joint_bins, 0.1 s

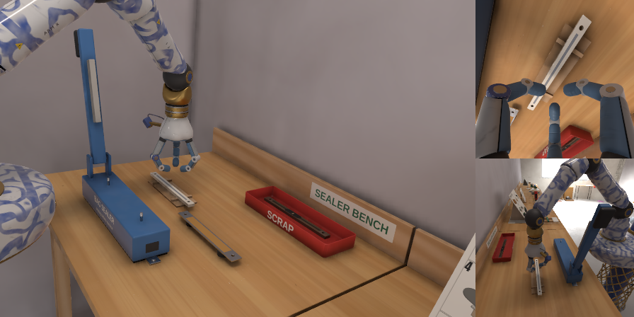R joints -1 46 19 92 -20 45 28, 558 125 70, 1 0 -100, 100 1 1, 31, tips 0 -24 133, 20 11 132, -20 11 133. Torso joints 575. Base. Camera 57 -813 490, 57 75 -33, 81 -57 9

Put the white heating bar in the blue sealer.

128 130 128 127 128 128 128 55 128 128 128 128 128 128 128 128 128 128 128 128 128
